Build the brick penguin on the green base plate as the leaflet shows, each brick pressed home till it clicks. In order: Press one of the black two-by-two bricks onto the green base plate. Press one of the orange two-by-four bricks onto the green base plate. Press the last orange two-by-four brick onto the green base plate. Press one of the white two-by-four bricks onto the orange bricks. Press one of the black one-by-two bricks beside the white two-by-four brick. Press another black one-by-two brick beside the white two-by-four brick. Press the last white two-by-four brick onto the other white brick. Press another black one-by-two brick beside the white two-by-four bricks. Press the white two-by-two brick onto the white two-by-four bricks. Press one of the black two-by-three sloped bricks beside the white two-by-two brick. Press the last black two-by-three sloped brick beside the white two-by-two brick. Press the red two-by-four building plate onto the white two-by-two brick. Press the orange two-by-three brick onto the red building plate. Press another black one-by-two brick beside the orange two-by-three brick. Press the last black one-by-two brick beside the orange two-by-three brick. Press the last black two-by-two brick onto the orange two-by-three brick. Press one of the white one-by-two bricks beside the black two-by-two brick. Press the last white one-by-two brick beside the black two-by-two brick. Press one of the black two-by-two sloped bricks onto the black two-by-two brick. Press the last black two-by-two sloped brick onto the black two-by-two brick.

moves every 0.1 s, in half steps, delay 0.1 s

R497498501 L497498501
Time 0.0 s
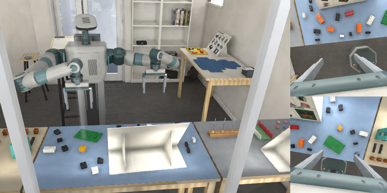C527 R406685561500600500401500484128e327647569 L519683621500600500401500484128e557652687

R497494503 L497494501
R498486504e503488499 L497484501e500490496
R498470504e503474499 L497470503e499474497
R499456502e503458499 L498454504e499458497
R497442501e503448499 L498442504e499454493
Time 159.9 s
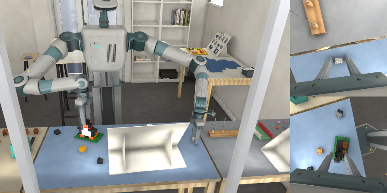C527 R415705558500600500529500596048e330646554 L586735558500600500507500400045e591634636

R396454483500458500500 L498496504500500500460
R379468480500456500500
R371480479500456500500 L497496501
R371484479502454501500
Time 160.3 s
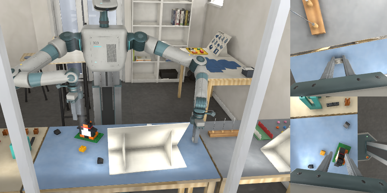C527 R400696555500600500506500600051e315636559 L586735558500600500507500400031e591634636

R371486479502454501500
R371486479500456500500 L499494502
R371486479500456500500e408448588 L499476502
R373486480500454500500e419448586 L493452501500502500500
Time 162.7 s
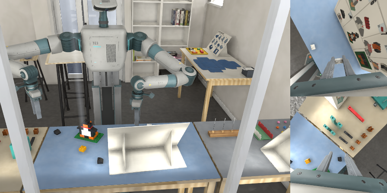C527 R348691546500600501436499577051e279618594 L491705556500600500486500401031e566640595

L370474500500508500500
L371474499499508502500
L371474499499508502500
L373474499499508502500e387496434
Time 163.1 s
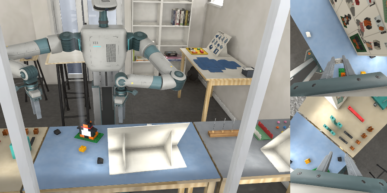C527 R348691546500600501436499577051e279617594 L467701556501600500481500402031e548642580

L372474501499508502500
L372478501499508502500
L372490501500508500500
L379504500500508500500
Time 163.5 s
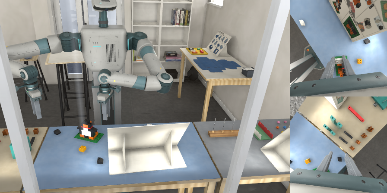C527 R348691546500600501436499577051e279617594 L444697556500600500476500403031e527641569

L399524500499508502500
L427538502499508502500
L459544503
L483540503
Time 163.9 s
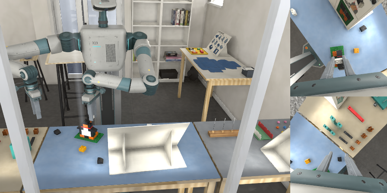C527 R348691546500600501436499577051e279617594 L425700555501600501472501404031e509644565

L499526502
hold
hold
hold
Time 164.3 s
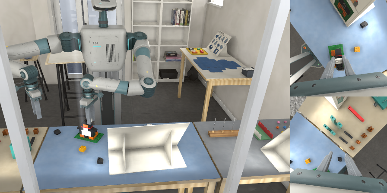C527 R348691546500600501436499577051e279617594 L423705555500600501470501404031e507647566

hold
hold
R504496502 L503498503
R505496502 L505498504
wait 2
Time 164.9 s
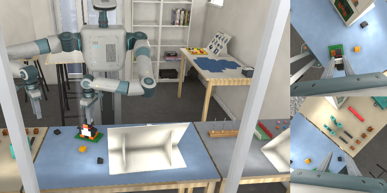C527 R349691546500600501436499577051e279617594 L423705556500600500470501404031e507647566

hold
L500502500
L498504499
L497506501
L499506502
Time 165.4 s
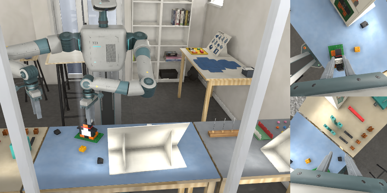C527 R349691546500600501436499577051e279617593 L423706555500600501471501404031e507647566

L499506502
L501504503
L501504503
L501504503
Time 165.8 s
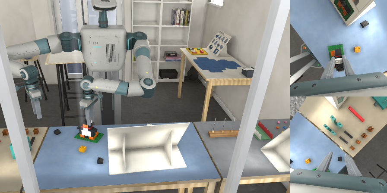C527 R349691546500600501436499577051e279617593 L423707555500600501470501404031e506648566

L501510503
L501514503e500502500
L501518503
L501518503
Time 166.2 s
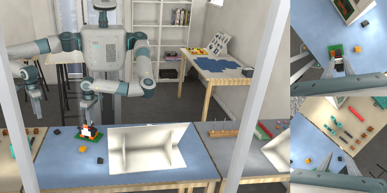C527 R349691546500600501436499577051e279618593 L423709555500600500470500404031e506649566

L501520503
L501518503
L501510503
L501502503
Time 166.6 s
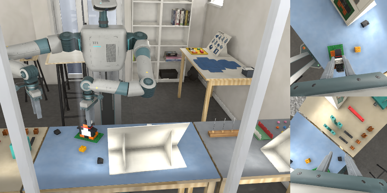C527 R349691546500600501436499577051e279618593 L423709555500600500470500404031e506648566

L501500503
hold
hold
L501500503500500500518
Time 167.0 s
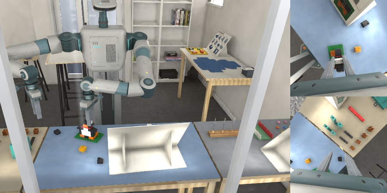C527 R349691546500600501436499577051e279618593 L423709555501600500470501404031e506648566

hold
hold
hold
L503494503
L503474503499502502500
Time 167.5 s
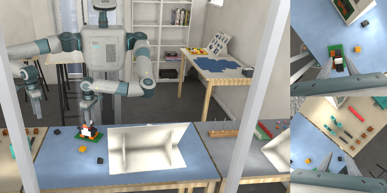C527 R349691546500600501436499577051e279618593 L423709555501600501470501404049e506648566

L508452501497508501500
L538440499497520501500
L573442503500532500500
L611460506500540500500e607458511
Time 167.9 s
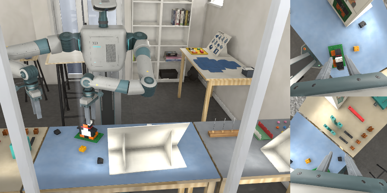C527 R349691546500600501436499577051e279618593 L424703555500600499466499406049e508645565

L629480510500544500503
L635504517500544500500
L634524524501544498500
L630536533501544498500
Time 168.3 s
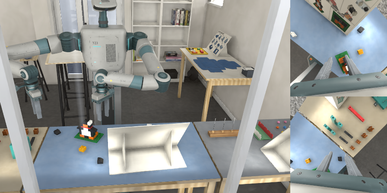C527 R349691546500600501436499577051e279617593 L445698556499600499443499418052e529639569

L628540538501544498500
L624538545501544498500
L624538552501544498500
L620540561501544498500e607490588
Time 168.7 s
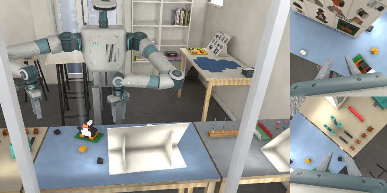C527 R349691546500600501436499577051e279617594 L468705562500600499423499436052e551640581

L617540566501544498500e603486593
L612538573501544498500
L609538580500542500500
L603538584500542500500
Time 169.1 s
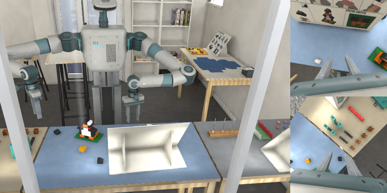C527 R349691546500600501436499577051e279618594 L489712573500600499408500460052e570638598

L596542588500544500500
L583544584501544498500
L569546575501544498500
L550544555501544498500
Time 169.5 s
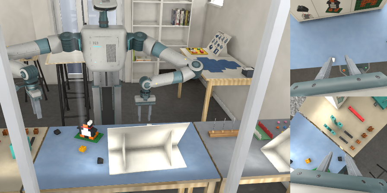C527 R349691546500600501436499577051e279618594 L506719588500600499401500485052e584636618

L533540539500542500500e517490536
L515526520500528500500e507494514
L507512510
hold
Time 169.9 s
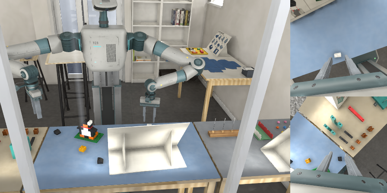C527 R349691546500600501436499577051e279618593 L513727596500600499401500510052e588634627

hold
L501498503500500500500
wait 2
L500498500
hold
L501508498
L501524498
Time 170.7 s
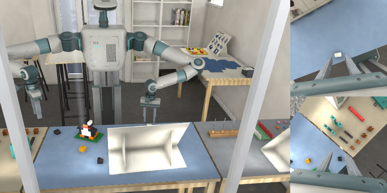C527 R349691546500600501436499577051e279617593 L513727596500600500401500512052e588634627

L501538498501500498500
L503540499
L503534499
L501522503
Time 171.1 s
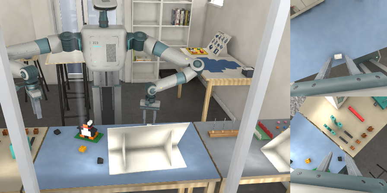C527 R349691546500600501436499577051e279617593 L513732595501600500401501512052e587637626

L498512504
hold
hold
hold
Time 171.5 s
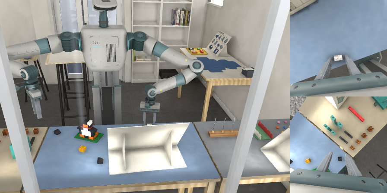C527 R349691546500600501436499577051e279617593 L513736595501600500401501512052e586639626

L502498501500500500460
L502498501500500500460
L502498501500500500460
L499498502499500502490
L499486502499498502490
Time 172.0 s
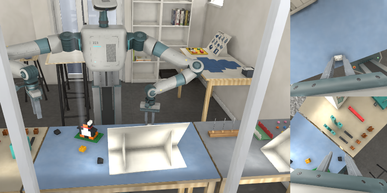C527 R349691546500600501436499577051e279617593 L513736595501600500401501512031e586639626

L499464502500496500490
L489440491500488500500
L470424475500478500500
L444422455500468500500e471492428
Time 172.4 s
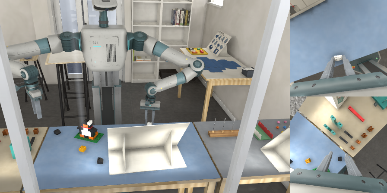C527 R349691546500600501436499577051e279617593 L513730595500600500400500509031e587637626

L422428440500462500500e451500399
L406440431501460498500
L398446430502460501500
L394450434500460500500
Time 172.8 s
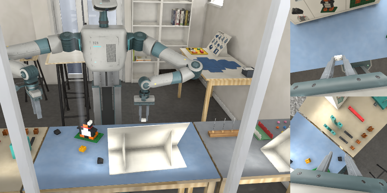C527 R349691546500600501436499577051e279618593 L501718585500600500401500487031e580636611

L392452438499460502500
L390452443500462500500e402508396
L386452446500462500500e399498399
L384450452497460501500
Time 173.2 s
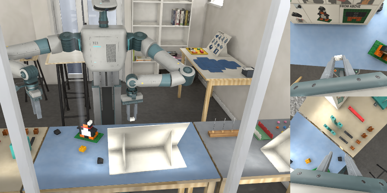C527 R349691546500600501436499577051e279618593 L482709573500600501407501463031e564639592

L381452457497460501500
L380452463499460502500
L379452467499462502500
L375460474499462502500
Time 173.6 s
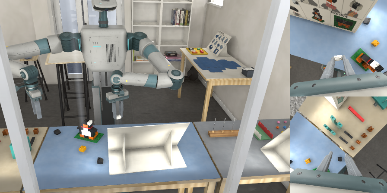C527 R349691546500600501436499577051e279618594 L461701565501600500419501442031e544638576

L373474480497460501500
L371488485500460500500e369506456
L366496490499460502500e364508465
L368500495499462502500e367510475
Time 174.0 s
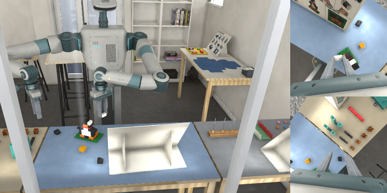C527 R349691546500600501436499577051e279618593 L438696560501600501435501424031e521639566

L370506500497460501500e369516484
L386516505497460501500e383522496
L407532506497460501500e408530504
L439542508498468504500e442534511
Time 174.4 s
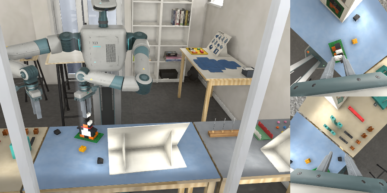C527 R349691546500600501436499577051e279618593 L415697559501600501456501410031e498641562

L472546505498478504500
L492536503
hold
hold
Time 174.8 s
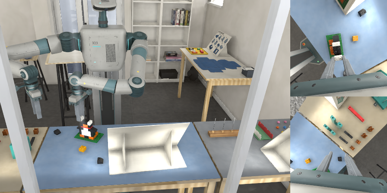C527 R349691546500600501436499577051e279618593 L407704560500600500470500404031e491647564

hold
hold
hold
L508502501
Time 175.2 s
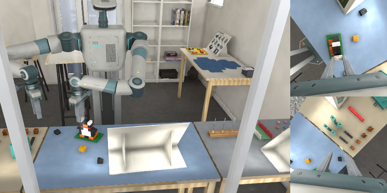C527 R349691546500600501436499577051e279617593 L406705560500600500471500404031e491647565

L513504501
L514506502
L511506500
L505506502501500498500
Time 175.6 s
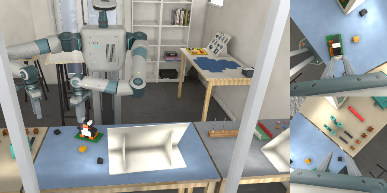C527 R349691546500600501436499577051e279617593 L408706560500600500471500404031e492648565

hold
L501504503
L502504501
L502510501
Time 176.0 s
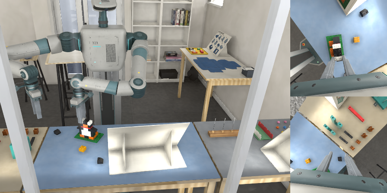C527 R349691546500600501436499577051e279617593 L408707560501600501471501404031e492648565

L501514503
L501520503
L501518503
L504520502
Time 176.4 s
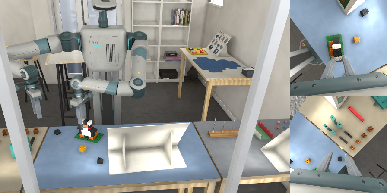C527 R349691546500600501436499577051e279617593 L408708560501600500471501404031e492649565

L504518502
L504510502
L503502503
L503500503
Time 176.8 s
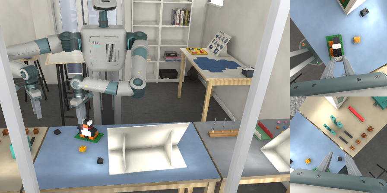C527 R349691546500600501436499577051e279618593 L408709560501600500471501404031e492649565

hold
hold
hold
hold
